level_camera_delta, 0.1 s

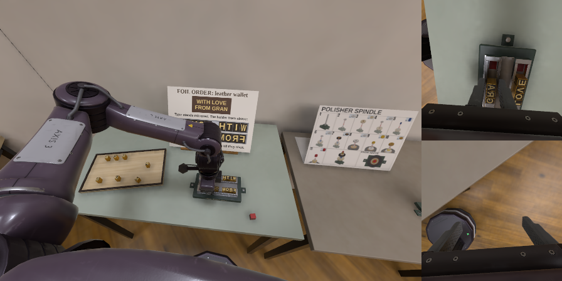R 659 569 -39, 0 100 0, 83 0 -56, 110. L -8 598 273, 0 100 0, 10 0 99, 24. Base. Head 11 49. Camera 654, 0 75 66, 100 0 0

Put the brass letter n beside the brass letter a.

R500500500500500500500 L499489500500500500507 B500500500 E499500
